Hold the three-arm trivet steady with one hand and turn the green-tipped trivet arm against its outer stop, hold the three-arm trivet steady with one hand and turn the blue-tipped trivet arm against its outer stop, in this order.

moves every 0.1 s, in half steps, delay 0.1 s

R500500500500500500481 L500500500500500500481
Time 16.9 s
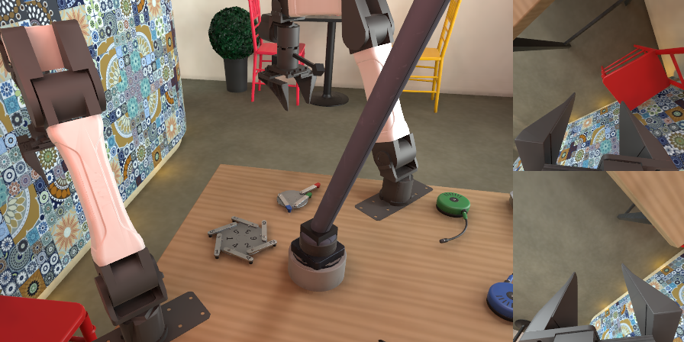C530 R519602507500600500419500441075 L399603418500600500420500441075

R500500498500498500500 L502500500
R500502494500494500469 L508500502500500498465
R503502486500486502500 L516500503502502496500
R503504476500476502481 L524502505504504494481
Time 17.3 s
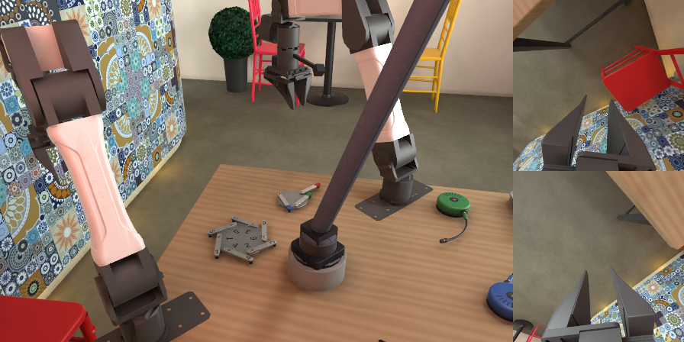C530 R519602506500600500421500439037 L400603419501600501419501441038

R501502466500468504500 L536504507506506492500
R500502460500462504481 L548504510508506490481
R500504456500458504500 L560504512508508488500
R502508456500456504500 L567506515511510486500
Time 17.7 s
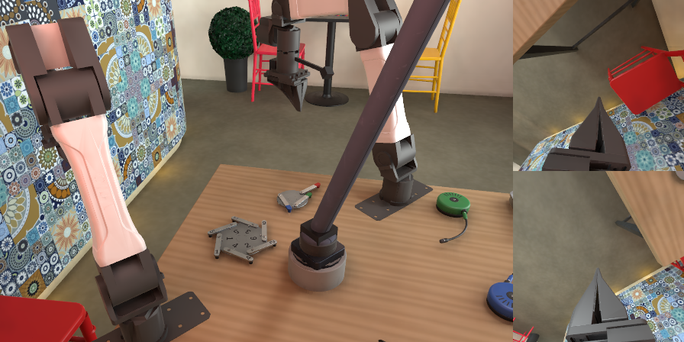C530 R519603499498600499435498424000 L407604420506600505417508444000

R502508458500458506500 L571506515511510486500
R500508456500458506500 L575508515513510485500
R500506456502456506500 L577508515513512485500
R500506456502456504500 L577506515511512484500
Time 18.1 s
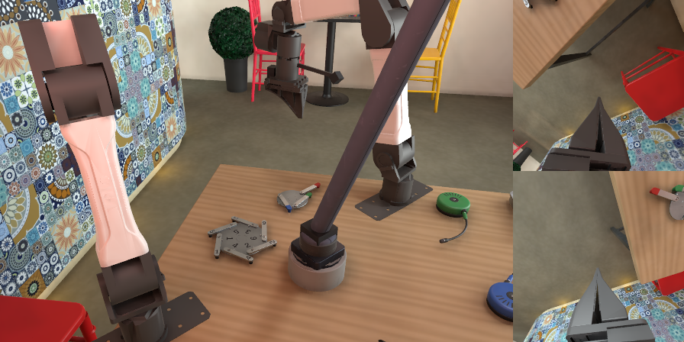C530 R520605490494600498462496407000 L423606423518598512415521452000

R500508456500456504500 L575506515511510484500
R502510456500458504500 L575506515511510484500
R502510454500456506500 L577508515513512485500
R502508456500458506500 L576508513513512485500
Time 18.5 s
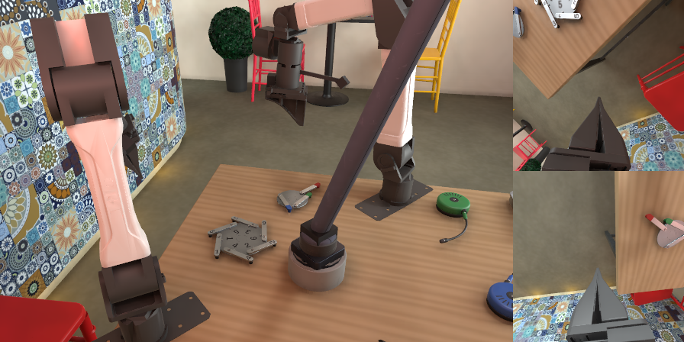C530 R520606483493600497486496401000 L435607426527595516414531459000

R502508456500458504500 L576510513511510484500
R502508456500458504500 L576510513511510484500
R502510456500456504500 L576510513511510484500
R502510456500456504500 L576508513513512485500
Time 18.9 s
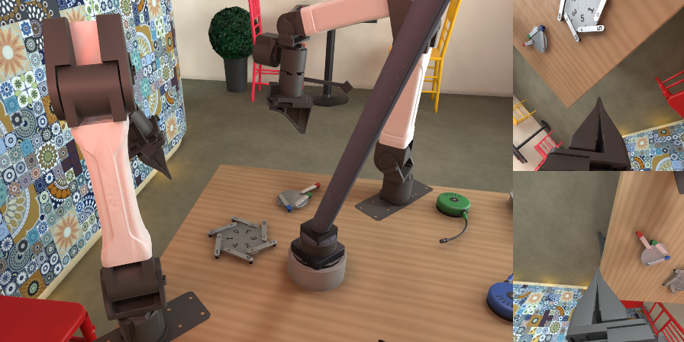C530 R520607474491599494514496401000 L449609428538590521416543468000

R502510456500456504500 L576506513513512485500
R500510456500458506500 L576508513511510484500
R498510456500458506500 L578510513511510482500
R498512454500458504500 L575510515511510482500
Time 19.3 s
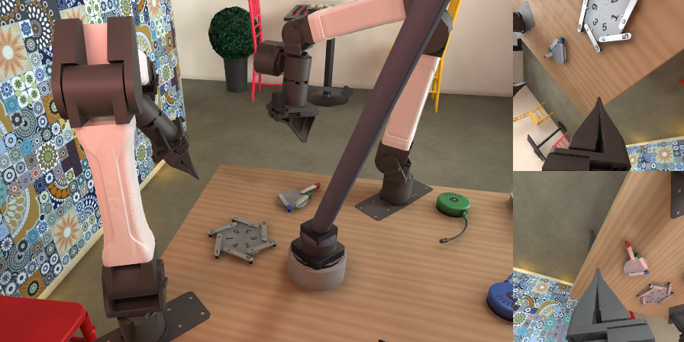C530 R520609466490599491541496409000 L464610431548584524418553478000

R500512454500456504500 L575510515513512485500
R500512456500456504500 L576510513513512485500
R500512456500456506500 L578512511511512484500
R500514456500458506500 L578514511511512484500
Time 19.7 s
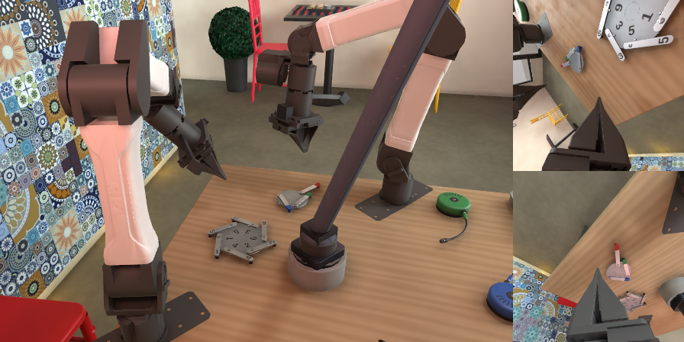C530 R520612457490599488568498427000 L480612434560576527424564490000

R500514456500458504500 L576516513511510484500
R498512458500456504500 L576518513511510484500
R498514458500456504500 L572518511511510484500
R498516458500458506500 L566518509511510484500
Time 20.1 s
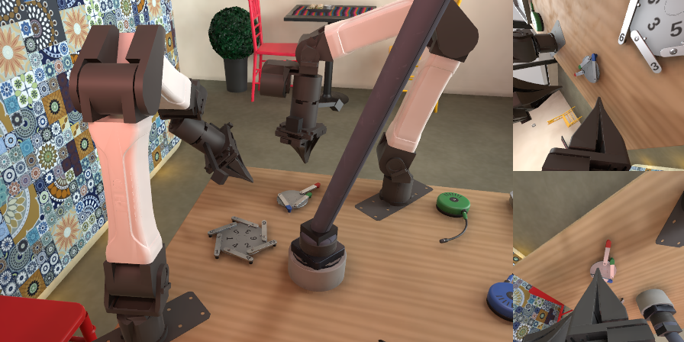C530 R520614449491599486586500448000 L494616436569567528430572500000

R498518460500458506500 L558518506509510486500
R498520460500458504500 L552516504508510488500
R495520464500458504500 L546516504506508490500
R495522468500462504500 L540516504506506490500
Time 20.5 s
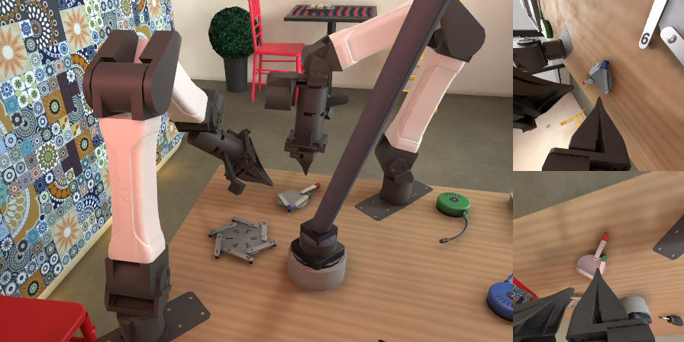C530 R520618442492598484595502470000 L503618437575561527435576507000

R495522474500468504500 L530516501504506492500
R495520482500474502500 L522516499502504494500
R494516490500482502500 L516512499502502496500
R496512498500486502500 L512510498502502496500
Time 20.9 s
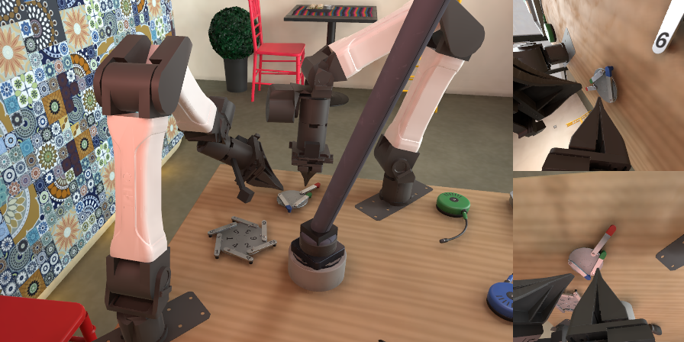C530 R519621438494598482599504490000 L508621438578557527439578511000

R498508500
hold
hold
L504502498
R494508500 L514508499498500498500
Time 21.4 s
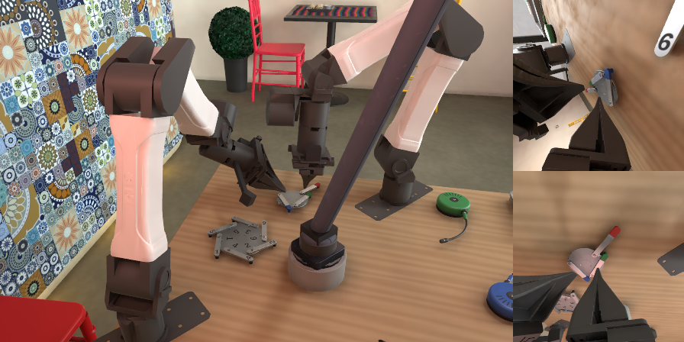C530 R519623438494598482600505494000 L509622438579555527440579512000

R490514502498500500500 L522512499496498498500
R488518504498502500500 L524518499
R492518504 L518520501498496498500
R494516502 L512518500
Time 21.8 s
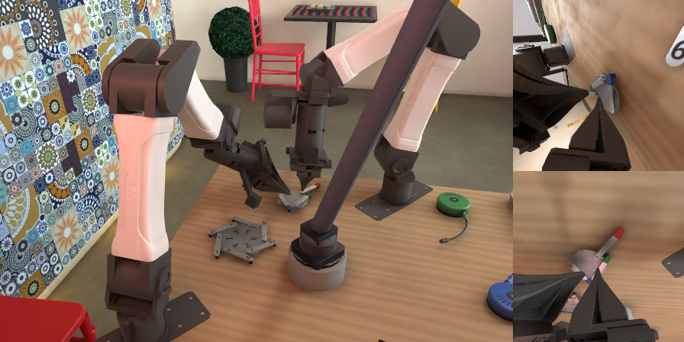C530 R517625438494598482600505493000 L513625437579555526441580511000

R494516500498502500500 L504516500498498500500
R494514500 L498520498496498504500
R496512500 L490530494494496508500
R500510500 L477552487487492517500
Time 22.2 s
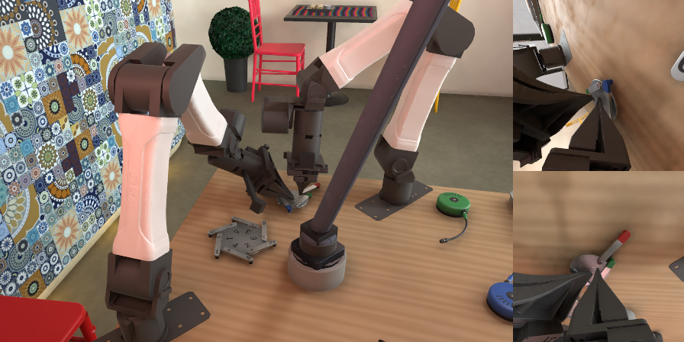C530 R516628438494598481600505492000 L514627437579555526441580509000

R504508498 L463578476481490529500
R516508493496502494500 L447602464474488541500
R531506487492502488500 L436620455472486551500
R543506478491502486500 L434618457474486553500
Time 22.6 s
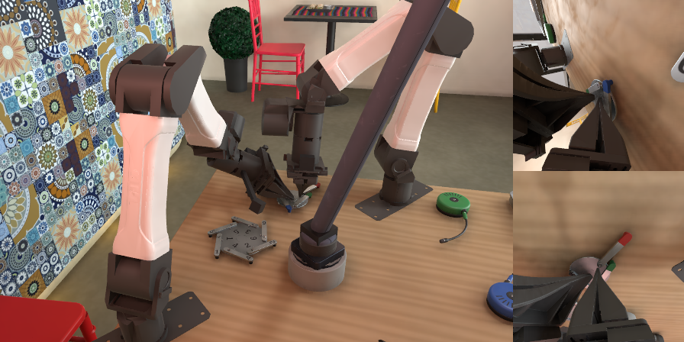C530 R516629438494598481600505492000 L513630436580555524442581505000

R551506470
R558506462490502488500
R562508454488502488500
R556506450488502490500
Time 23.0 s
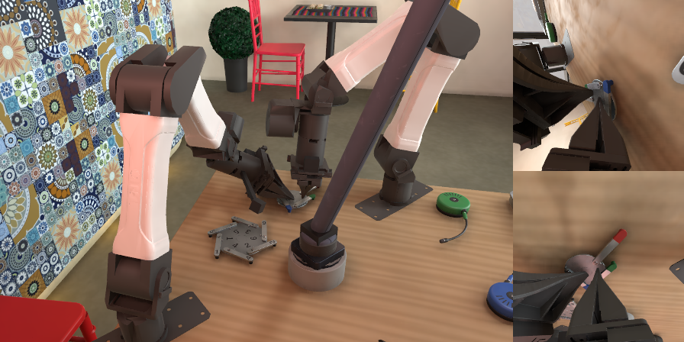C530 R519629435492598481599507492000 L513630436580555524442582504000

R548506446488502492500
R538506440486500491500
R523502439486500491500
R510502446488500494500
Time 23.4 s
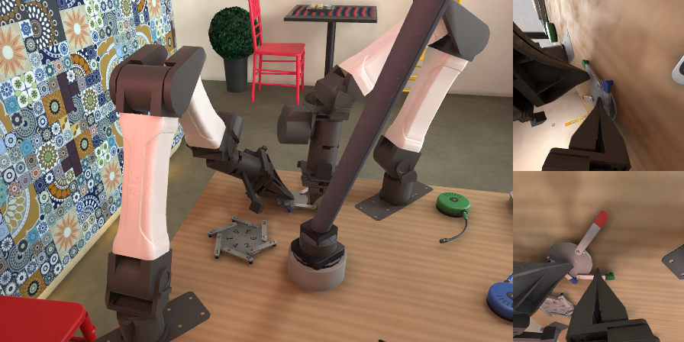C530 R522629429489598481599510492000 L513630436580555524443582504000

R496500454
R484500459492498500500
R476498461492498502500
R467498465492498504500
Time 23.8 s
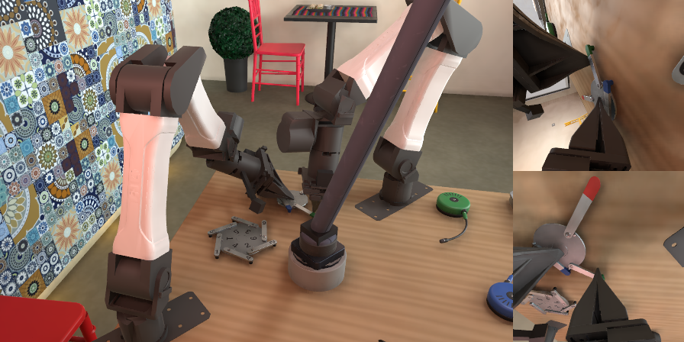C530 R522629423491598481599507491000 L513630436580555524443582504000

R459498466492498506500
R453500470492498508500
R449500474
R457498478494498510500
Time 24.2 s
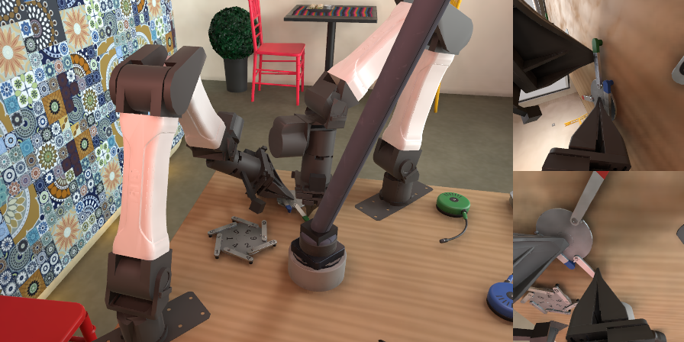C530 R518629421492598482599507491000 L513630436580555524443582504000

R465498479
hold
hold
R490498490494498506500 L449588472486490547500
R508498494496500502500 L463568482492492538500
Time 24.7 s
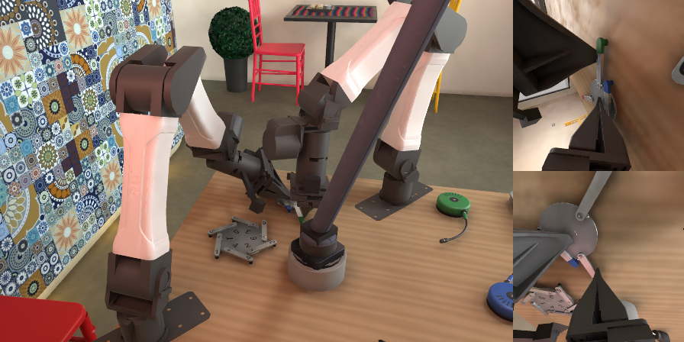C530 R517629420493598482599505491000 L513630436580555524443582504000

R510498496498500500500 L472546491497494530500
R506500496 L478532497499496522500
L486516499501498516500
R500500498 L492500502504500510500
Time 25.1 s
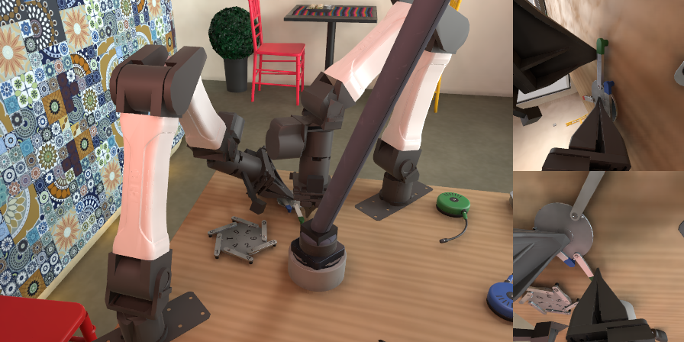C530 R518629420494598482599505491000 L514627437581553526444582508000

R504498502494506498500 L488498506506504510500
R510496506490510496500 L480500509508508512500
R516496511490516496500 L471498513510514512500
R519494515488520494500 L465494517513518515500
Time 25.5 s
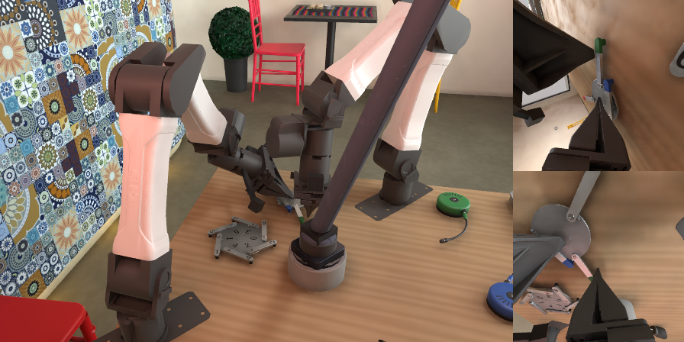C530 R519629421494597478599503487000 L512626438580555524441580513000

R525490519484526491500 L459490518515524517500
R531488523482530489500 L455488518517528517500
R535486527480532489500 L449484516517532517500
R537486528479534487500 L447482514519532519500
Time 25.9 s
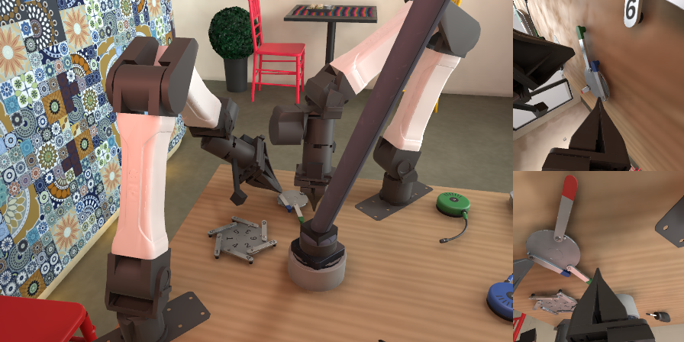C530 R523627424495596471596497473000 L506625441577560519437572528000

R537484526479536487500 L445480512519534519500
R535484525479536487500 L445480512519534519500
R533486527478536489500 L444482508519534519500
R533486529478536489500 L444482506519532519500
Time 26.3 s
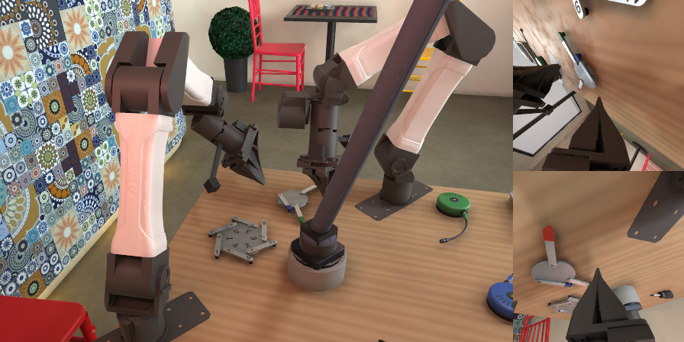C530 R530624429495591460587484453000 L496621444573568511438560550000

R531484529478534489500 L444480502519532519500
R529482529478534489500 L444478498521534519500
R525480531478536489500 L444480488519534519500
R523480531478536489500 L451480478519534521500
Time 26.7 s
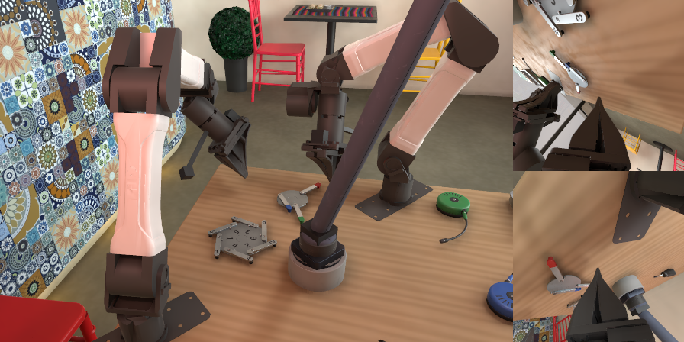C530 R536622435491586449573471438000 L485617444566575505444544570000

R515482535478536489500 L469484467519534521500
R505482536478534489500 L488486459521532519500
R487488531478534489500 L514496459521532519500
R469494521478534489500 L534502463519534519500
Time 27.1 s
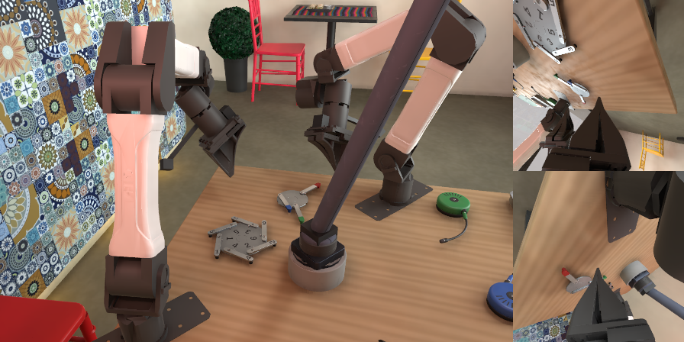C530 R539618442484579441554457428000 L479614438556583501457528586000

R458500510478536489500 L545506472519534519500
R454504502478536489500 L549508478521534519500
R452506496478536489500 L553510484521534519500
R450508492478536489500 L553512488521534519500
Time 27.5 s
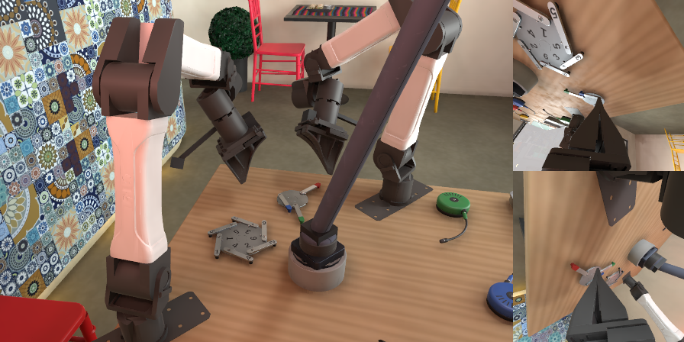C530 R532618444475572435533443425000 L486615432546589501474512596000

R452510490478536489500 L552512494519534519500
R452512488479536487500 L554512496519534521500
R454512488479534487500 L554516498519532519500
R454512488478534489500 L554518500521532519500
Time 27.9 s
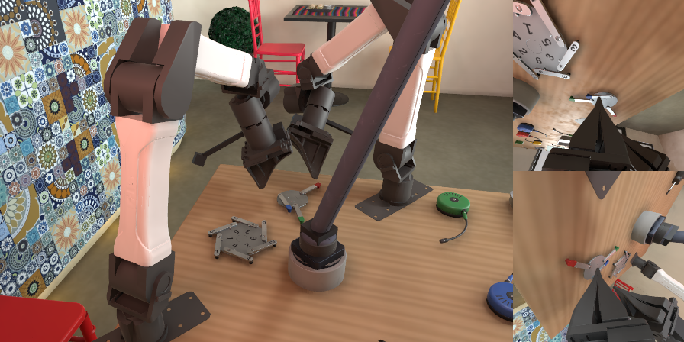C530 R523620442465565432511431428000 L496617431536593504496497600000

R458512488480532489500 L550516504519530517500
R462510488482528491500 L544514506515528517500
R470508491486522493500 L534512505512522512500
R478504493490516496500 L526510503510516508500
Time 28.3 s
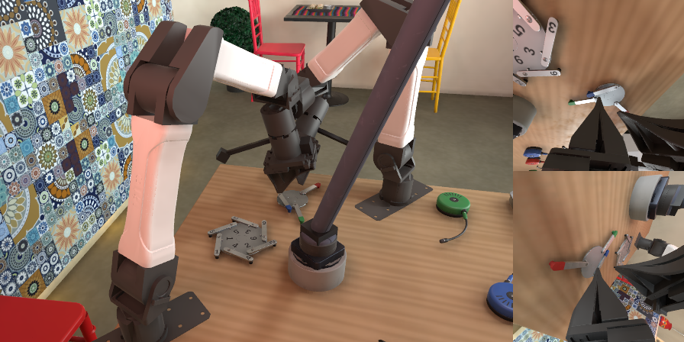C530 R516622440455559433492423437000 L506620431526596509516486598000

R484504493492514496500 L522506503508512506500
R488504496492512496500 L520504503508510506500
R492502498
R496500498 L506502500502504502500
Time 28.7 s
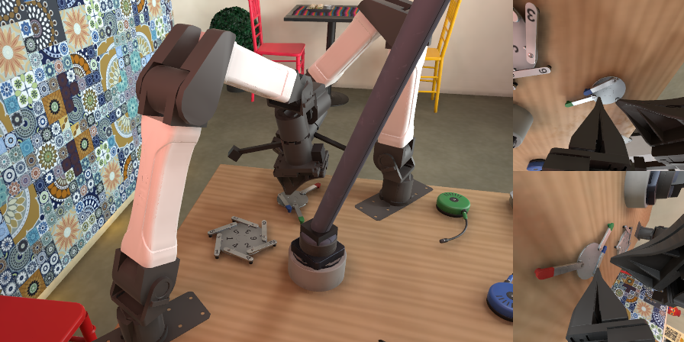C530 R512623439451557434484420443000 L510622432522597512526482595000

hold
L500500502
R498500498 L500500502
R494508494498502498500 L502508502500500500500
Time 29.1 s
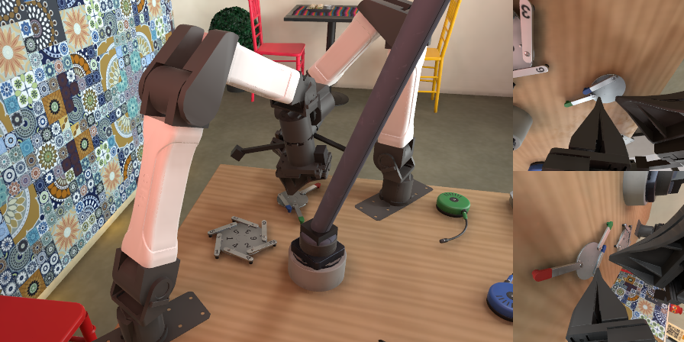C530 R512623439450557434483419444000 L511622432522597513527481594000

R488516490 L504514504500498500500
R488520488496502498500 L506516504502498498500
R490522492496502498500 L504516504502496498500
R496518494 L502516504
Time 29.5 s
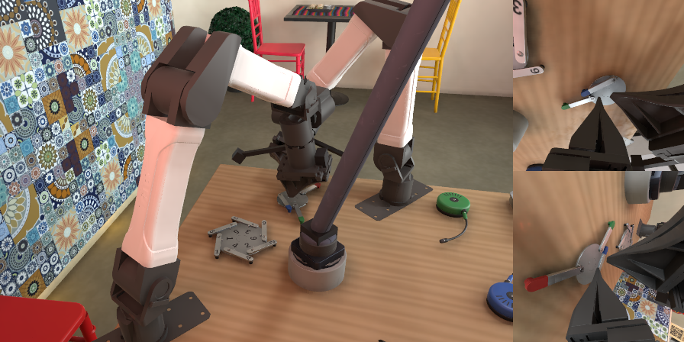C530 R510626437450556434481419445000 L512624432522597514526481595000

R498514498 L500514504
R500514504502500498500 L500512502500498500500
R504518508508500496500 L500510500
R509534520520498493500 L500510500
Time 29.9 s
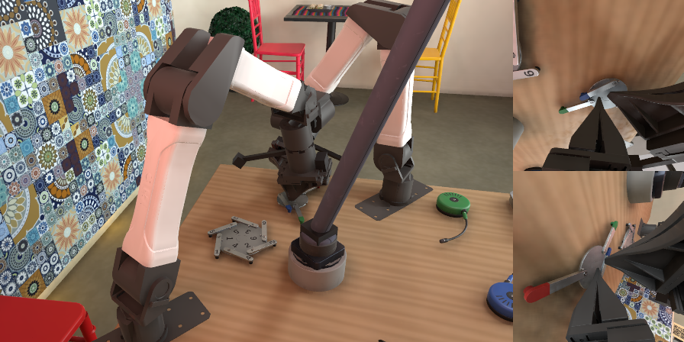C530 R509628437450555433480418446000 L512626433522597514525481595000

R513552533532496489500 L498508500500498500500
R520566545543494486500 L486508493498496506500
R526578557553494482500 L473508487496496510500
R528580557555492482500 L461508482496496512500
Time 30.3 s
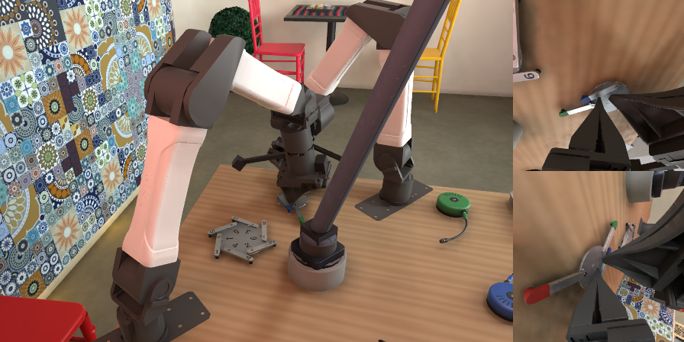C530 R510629437450556434479418446000 L511627432521597514524481595000

L447508476493496514500
L439508473
L433506469493496514500
R526578559 L431506475498496512500
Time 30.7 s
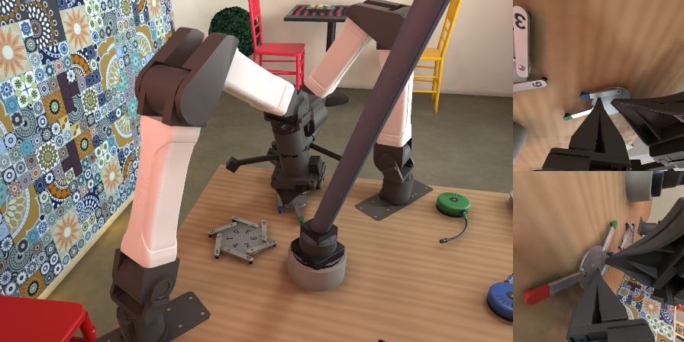C530 R510629437450557434478418446000 L507627431522596515524480595000

L429506483500496510500
R526578559557490484500 L436504495500496508500
L446500510500498506500
L461500522
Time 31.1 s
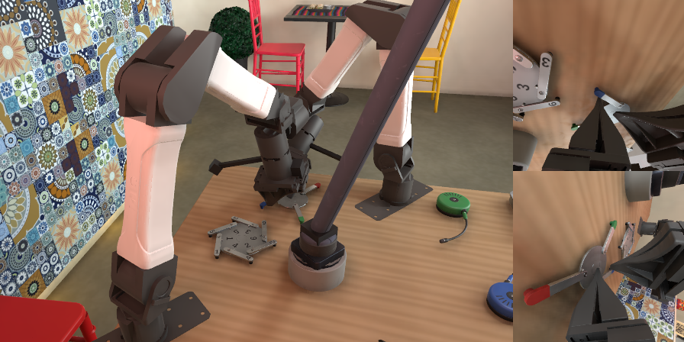C530 R510629437450557434478418447000 L498628431522596517523478595000

L471500531502500504500
L478498539506498504500
L486496545508500502500
L494494548
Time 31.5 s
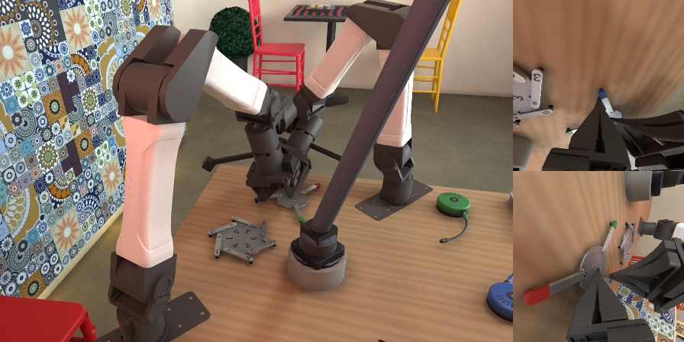C530 R510629437450556434478418447000 L495628436523596516523478595000

L502494548508502500500
L508494550510502498500
L510492550
L510492538
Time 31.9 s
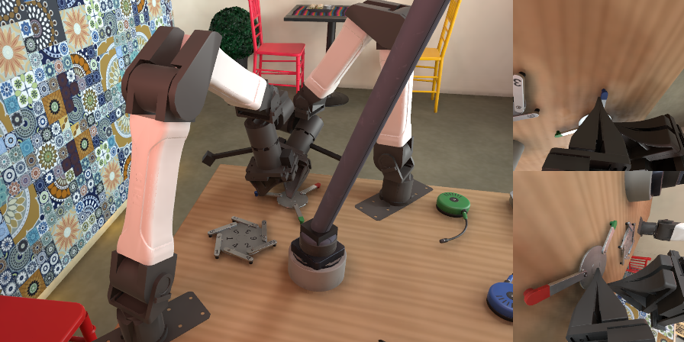C530 R510629437450556434478418447000 L495628441522596516523479595000

L509492532
L509492530512502496500
hold
R526576557555490484500 L509492526
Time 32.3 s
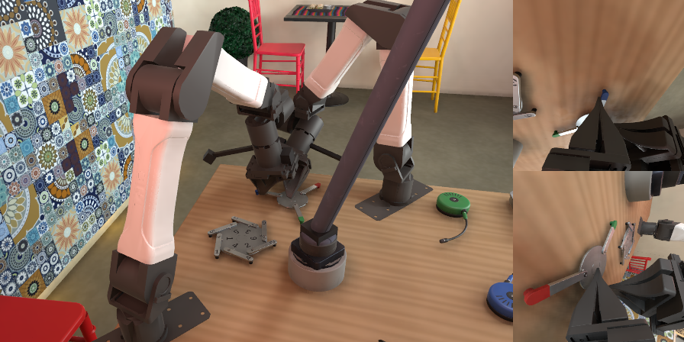C530 R510629437450556434478418447000 L495628442522596515523480595000

R522564547547492488500 L504494508508502498500
R517552537538492492500 L498496492502502500500
R511538526528494495500 L494486490500500500500
R507524518520494497500 L492474492500500500519
R504512508512496498500 L487452485
